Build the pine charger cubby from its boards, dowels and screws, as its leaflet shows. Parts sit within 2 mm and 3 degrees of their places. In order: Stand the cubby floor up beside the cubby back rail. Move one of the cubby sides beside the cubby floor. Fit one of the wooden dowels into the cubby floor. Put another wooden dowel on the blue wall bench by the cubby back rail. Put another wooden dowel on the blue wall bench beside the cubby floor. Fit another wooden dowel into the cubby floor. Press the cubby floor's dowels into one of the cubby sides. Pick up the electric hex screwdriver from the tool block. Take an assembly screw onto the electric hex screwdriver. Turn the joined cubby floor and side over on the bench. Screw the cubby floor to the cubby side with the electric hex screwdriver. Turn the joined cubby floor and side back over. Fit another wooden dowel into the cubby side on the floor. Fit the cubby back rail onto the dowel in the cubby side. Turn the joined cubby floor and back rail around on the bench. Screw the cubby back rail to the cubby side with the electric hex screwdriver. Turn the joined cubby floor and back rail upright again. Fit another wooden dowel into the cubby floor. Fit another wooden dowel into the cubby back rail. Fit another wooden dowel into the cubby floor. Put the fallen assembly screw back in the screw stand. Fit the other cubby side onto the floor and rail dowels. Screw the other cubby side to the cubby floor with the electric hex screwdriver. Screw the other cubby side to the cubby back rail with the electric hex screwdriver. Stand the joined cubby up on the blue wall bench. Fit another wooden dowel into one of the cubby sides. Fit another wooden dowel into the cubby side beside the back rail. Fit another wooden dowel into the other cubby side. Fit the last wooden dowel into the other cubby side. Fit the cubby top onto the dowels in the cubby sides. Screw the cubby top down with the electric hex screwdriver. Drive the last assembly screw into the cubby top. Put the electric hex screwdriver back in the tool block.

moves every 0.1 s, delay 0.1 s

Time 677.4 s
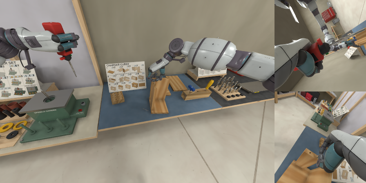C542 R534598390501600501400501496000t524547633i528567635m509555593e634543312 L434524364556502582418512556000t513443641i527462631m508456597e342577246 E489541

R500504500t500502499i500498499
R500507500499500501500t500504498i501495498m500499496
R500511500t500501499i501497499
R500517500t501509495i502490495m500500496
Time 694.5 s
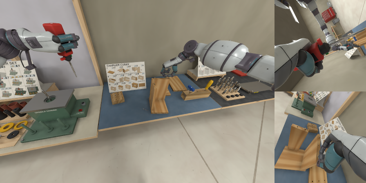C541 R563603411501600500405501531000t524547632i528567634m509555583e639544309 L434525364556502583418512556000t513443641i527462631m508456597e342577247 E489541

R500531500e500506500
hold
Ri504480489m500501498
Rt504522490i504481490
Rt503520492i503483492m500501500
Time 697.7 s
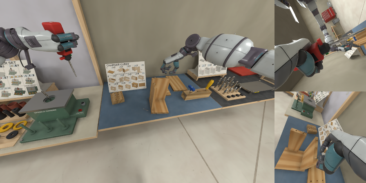C542 R563595410501600500405501531003t524542633i527575636m508555593e639540308 L434524363556502582418512556000t513443641i527462631m508456597e342577246 E489541

B499500531
B499500548
B499500561
B499499569
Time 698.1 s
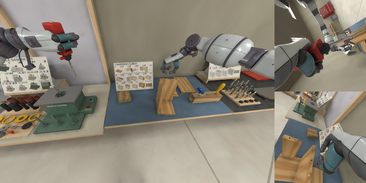C542 R563595410501600500405501531003t524542633i527575636m508555593e641541304 L434524363556503583418512556000t513443641i527462631m508456597e343577250 E489541

B499499573
B499499573
B499500568
B499500558
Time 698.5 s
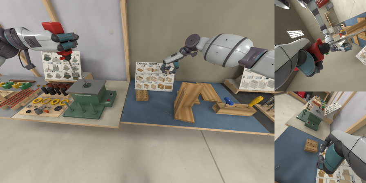C542 R563595410501600499405502531003t524542633i527575636m508555593e641540304 L434524363556502582418512556000t513443641i527462631m508456597e343577250 E489541

B499500545
B500500530
B500500514
hold
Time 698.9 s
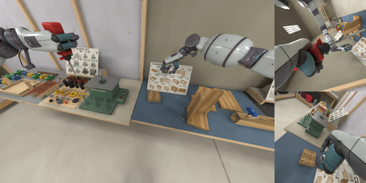C542 R563595410502600500405502531003t524542633i527575636m508555593e640540307 L434524363557502582418512556000t513443641i527462631m508456597e343577247 E489541

hold
hold
hold
hold
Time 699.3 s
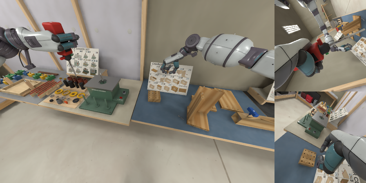C542 R563595410501600500405501531003t524542633i527575636m508555593e638540308 L434524363556502582418512556000t513443641i527462631m508456597e342577246 E489541

R500500512495495499500t500497500i499503500
R502500523490489498500
R501501526487486497500
R502502520486486497500
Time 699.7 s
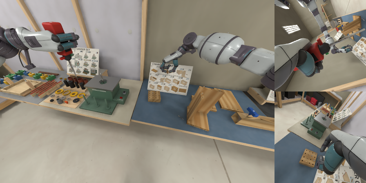C542 R564595416503600492402505521006t524540633i526577636m508555593e631541315 L434524363556502583418511556000t513443641i527462631m508456597e342577247 E489541

R504500507486486497500
R507499495487486496500
R510499485487486496500
R511499481487487496500e477497514
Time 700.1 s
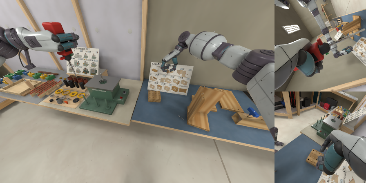C542 R567595416510596474401510501007t524539633i526578636m508555593e614541327 L434524363556502583418512556000t513443641i527462631m508456597e342576246 E489541

R511501480486486496500e478498511
R510501480486486496500
R510504479486486497500
R510504479486486497500
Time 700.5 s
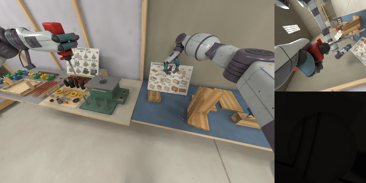C542 R571596407519590460403512480007t524539633i526578636m508555593e606541331 L434524364556502583418512556000t513443641i527462631m508456597e342577246 E489541

R509505480487488497500e485496507
R507507482489490497500e486482506
R507509482490490497500e485475506
R509518478489489497500e485480505
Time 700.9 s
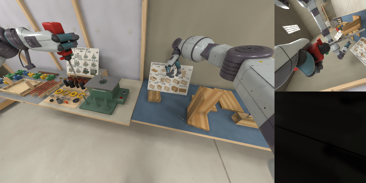C542 R575598399529582450408510463007t524539633i526578636m508555593e601539333 L434524363556502582418512556000t513443641i527462631m508456597e342577246 E489541

R511529474489489497500e489489504
R511541474490491498500e500509499
R509547476493493499500e510526497
R507552477495495499500e512532496
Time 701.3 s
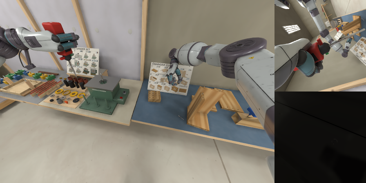C542 R579610389539573444414506449007t524539633i526578636m508555593e598535335 L434524363556502583418512556000t513443641i527462631m508456597e343577246 E489541

R506550478496496499500e508527497
R505550477496496500500e504524498
R505551477496496500500e501525498
R506551478496496500500e499526498
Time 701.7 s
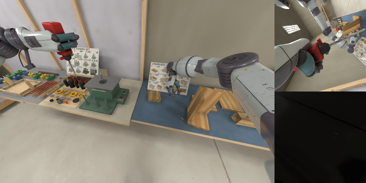C542 R582631379543569442418503443007t524539633i526578636m508555593e601547333 L434524363556503583418512556000t513443641i527462631m508456597e342576246 E489541

R506550478496496499500e497526499
R506553477496496499500e496529499
R505550479497496500500e495527498
R504542486498497500500
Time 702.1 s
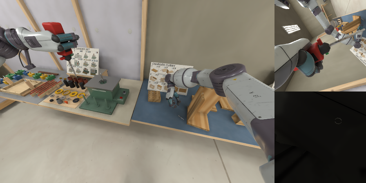C542 R584652370547565441421501438007t524539633i526578636m508555593e600558333 L434524363556503583418512556000t513443641i527462631m508456597e342576246 E489541

R502533493
R500519497
R500507499
hold
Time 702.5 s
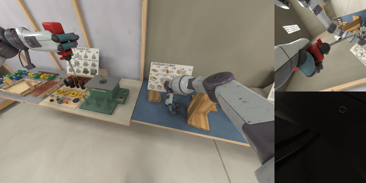C542 R585664367549564441423500437007t524539633i526578636m508555593e597568332 L434524363556503583418512556000t513443641i527462631m508456597e342576246 E489541

hold
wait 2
R500499500
R501499500
R501499500
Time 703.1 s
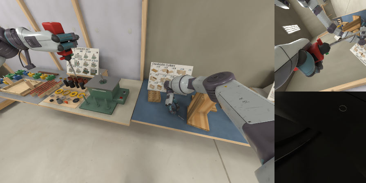C542 R585664367549564441423500437007t524539633i526578636m508555593e597568332 L434524363556502583418512556000t513443641i527462631m508456597e342577246 E489541

hold
hold
R505503495
R510506490499501500500
R514508487499502500500
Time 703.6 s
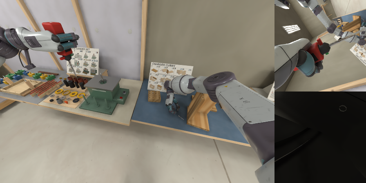C542 R586664366549564441423500437007t524539633i526578636m508555593e598568332 L434524363556502582418512556000t513443641i527462631m508456597e342577246 E489541

R512508488500502500500e512498495
R510508491
R506508494500501500500
R503510496
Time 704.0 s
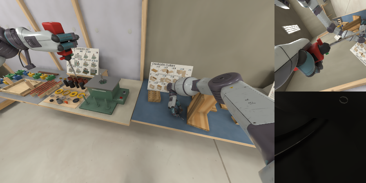C542 R591667361547564440421500438007t524539633i526578636m508555593e602568330 L434524363556502582418512556000t513443641i527462631m508456597e342577246 E489541

R501509499
R500506500
hold
hold
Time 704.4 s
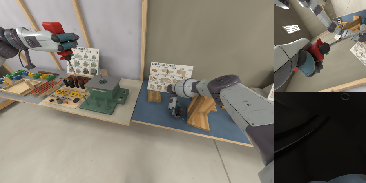C542 R592670361547564439421500439007t525539633i526578636m508555593e602570330 L434524363556502583418512556000t513443641i527462631m508456597e342577246 E489541

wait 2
R501501500t499499500
hold
Rm501499500
R500500500
hold
R500501500t499501501i500498500
Rt500505500i501494499
Ri501494500
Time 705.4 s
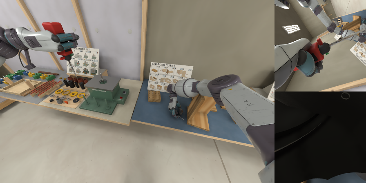C542 R592670361547564439421500439006t524539633i526577636m509554593e602570330 L434524363556502583418512556000t513443641i527462631m508456597e342577246 E489541

Ri501495500m499500500
Rt500503500i500495500
Ri500495500
Rt500503500i501495500
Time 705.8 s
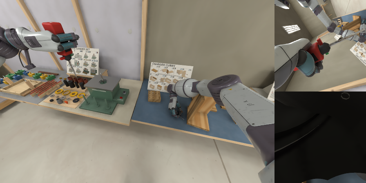C542 R592670361547564439421500439000t524544633i527570636m508554593e602570329 L434524363556502582418512556000t513443641i527462631m508456597e342577246 E489541

Rt500504500i501496500
Rt500500499i500499499
Rt500502499i500498498m501501498
Rt500502498i500497497m501499496
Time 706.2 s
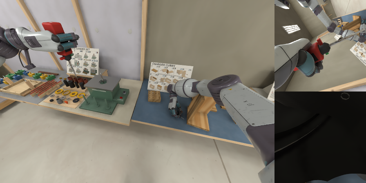C542 R592670361547564439421500439000t525545633i528568636m508554593e602570330 L434524363556502582418512556000t513443641i527462631m508456597e342577246 E489541

Rt500503499m500499496
Ri501496499m500500496
Rm500500496
Rm500500496
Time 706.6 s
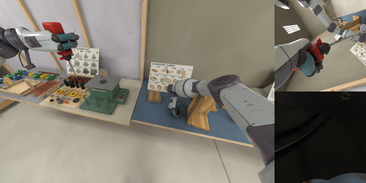C542 R592670361547564439421500439000t525545633i528567635m508554588e602570330 L434524363556502583418512556000t513443641i527462631m508456597e342577246 E489541

Rm500500496
Rm500500496
hold
Rm500501497
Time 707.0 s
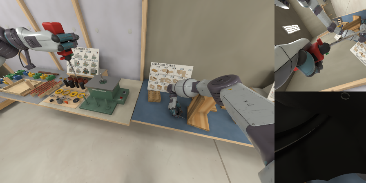C542 R592670361547564439421500439000t525545633i528566636m509554583e602570330 L434524363556502583418512556000t513443641i527462631m508456597e342577246 E489541

hold
hold
R501497500t501505498i501495497
R501493500t501507497i501493496
R501491500t501506497i501494496m500501499
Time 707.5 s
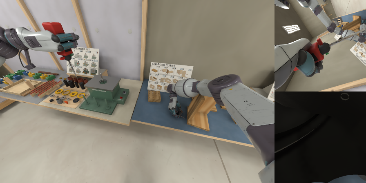C542 R592669360547564439421500439000t525545633i528566636m508555581e603570329 L434524363556502582418512556000t513443641i527462631m508456597e342577246 E489541

R500490500t500504498i500495497m500501498
R500490500t500504499i500496498
R501490500
R501491499e503491500
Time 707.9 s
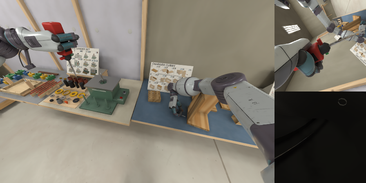C542 R592665361547564439421500439000t524546633i527566636m508556579e605567329 L434524363556502582418512556000t513443641i527462631m508456597e342577246 E489541

R500492499
R500494500
R500498500
hold
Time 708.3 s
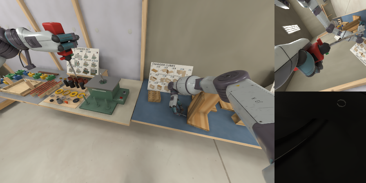C542 R592663361547564439421500439000t524546633i527567636m508556579e606564329 L434524364556502582418512556000t513443641i527462631m508456597e342577246 E489541

hold
hold
R492482497502501501500
R483464495505502501500e524467493
R472455493508504502500i501495497e529457489
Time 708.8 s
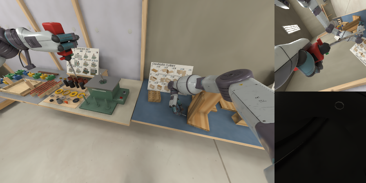C542 R589658360546565440421500439000t524546633i527567636m508556579e607563328 L434524363556503582418512556000t513443641i527462631m508456597e342577245 E489541

R464458489510506502500t501505498e527462489
R459460488510506502500i501494496e529472484
R458460490511506503500t501506497i501493495e528481483
R459461491511507503500t502507497i502492495e525482483
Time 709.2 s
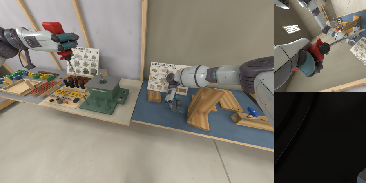C542 R574642357542574447417507445000t524546633i527567636m508556579e619547324 L434524363557502582418512556000t513443641i527462631m508456597e342577246 E489541

R459462493513508504500t502508497i502491495e521479485
R460468496515509504500e518479486
R463474500516510505500e516482487
R467480505516510505500
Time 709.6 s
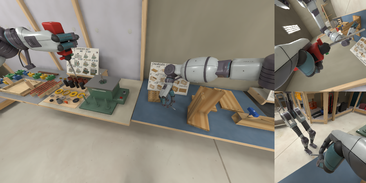C542 R557629356534585459411514456000t525546633i528566636m508556579e627539318 L434524363557502582418512556000t513443641i527462631m508456597e342577246 E489541

R471485507517510505500
R474490509517509504500
R476492510517509505500
R478495511518509505500e510492490
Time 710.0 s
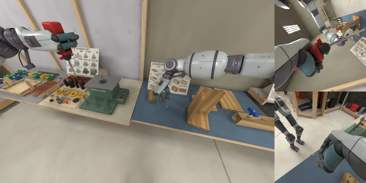C542 R545623360525594476406518471000t525546633i528566636m508556579e632534314 L434524363557502582418512556000t513443641i527462631m508456597e342576246 E489541

R479497513518510505500
R479498513518510504500
R480500513518509504500
R480500514518509505500
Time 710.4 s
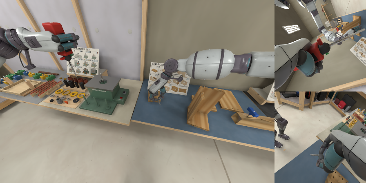C542 R536623366519598496402519489000t525546633i528566636m508556579e635532311 L434524364557502582418512556000t513443641i527462631m508456597e342577246 E489541

R481500514518509505500e503495496
R481500515518509504500e501493498
R481500515519509504500e500493499
R483503516519509505500e498498501
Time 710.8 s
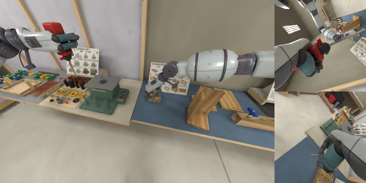C542 R529623373516597518401515505000t525546633i528566636m508556579e636530309 L434524364557502582418512556000t513443641i527462631m508456597e342577246 E489541

R485504517518508505500
R488505520518508504500
R491505523518509504500
R495508525519509505500
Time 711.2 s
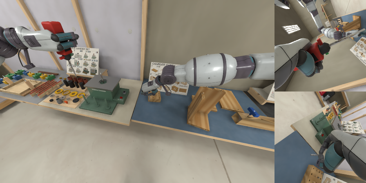C542 R523624381515591539402507520000t525546633i528566636m508556579e635529310 L434524363556502583418512556000t513443641i527462631m508456597e342576246 E489541

R500510529519509505500
R508515535519508505500
R515518540519508504500
R521522542518509504500e504544493
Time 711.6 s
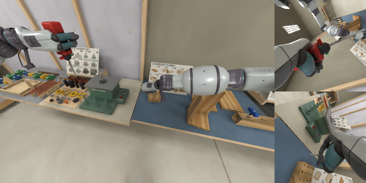C542 R525628395516580558405496532000t525546633i528566636m508556579e636542310 L434524363556502583418512556000t513443641i527462631m508456597e342576246 E489541

R521524541517508504500e502543493
R515527528512505503500e499536495
R507528513507502501500e497529497
R502517504e498517498
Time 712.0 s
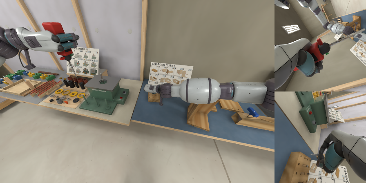C542 R532638409519569569409486539000t525546633i528566636m508556579e636558308 L434524363556503583418512556000t513443641i527462631m508456597e342577246 E489541

Re499508499
Rt501506497i501492495m500500499
Rt501503498i501495496
R500501500501500500500t501502499
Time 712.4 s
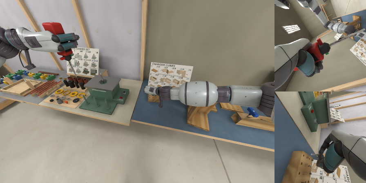C542 R532642409519568571409485539000t525546633i528566636m508556579e636563308 L434524364556502583418512556000t513443641i527462631m508456597e342577246 E489541

R501505499503500500500i501496497m500500501
R502510498505501500500t500503499
R503512498505501500500
R502510498504500500500
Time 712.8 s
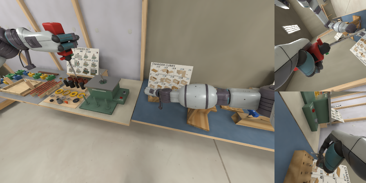C542 R533644409520565574409484539000t525546633i528566635m508556579e636566307 L434524364556502582418512556000t513443641i527462631m508456597e342577246 E489541

R501508499503500500500
R500507499
R500506500
hold
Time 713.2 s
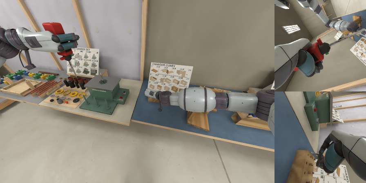C542 R533647409520562576409483538000t525546633i528566635m508556579e636570306 L434524364556502583418512556000t513443641i527462631m508456597e343577247 E489541

hold
R502503501503500498500
R502504502507500496500
R502505502509500495500e498508500
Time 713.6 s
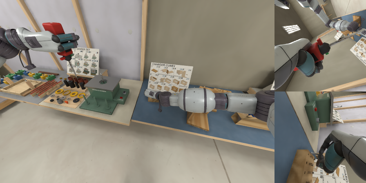C542 R534647409521560577409483538000t525546633i528566635m508556579e636571306 L434524364556502583418512556000t513443641i527462631m508456597e343577247 E489541

R502503503508500495500
R502502502505500496500
hold
R500500500501500500500
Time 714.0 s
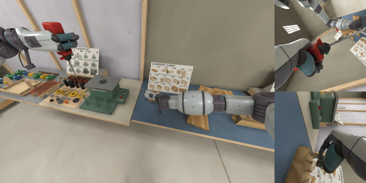C542 R534648410525551582408486536000t525546633i528566635m508556579e635573306 L434524363556502583418512556000t513443641i527462631m508456597e342576246 E489541

hold
hold
R500501499
R500502499
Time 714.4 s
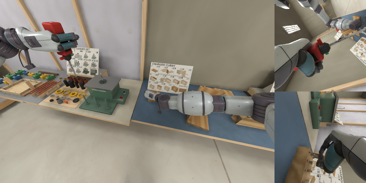C542 R534648410524551583408485536000t525546633i528566635m508556579e635574306 L434524363556502583418512556000t513443641i527462631m508456597e342577246 E489541

R500503499
R500503500
R500504500
R500505500
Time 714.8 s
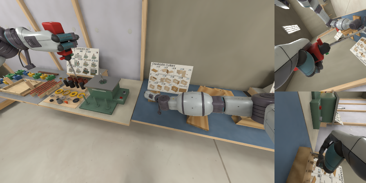C542 R534649410524551583408485536000t525546633i528566635m508556579e635574306 L434524363556502583418512556000t513443641i527462631m508456597e342577246 E489541

R500505500
R500504499
R500503499
hold
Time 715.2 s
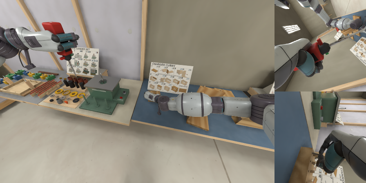C542 R534651409524551583408485536000t525546633i528566635m508556579e634576306 L434524363556502583418512556000t513443641i527462631m508456597e342577246 E489541

hold
hold
R500502500
R499504499
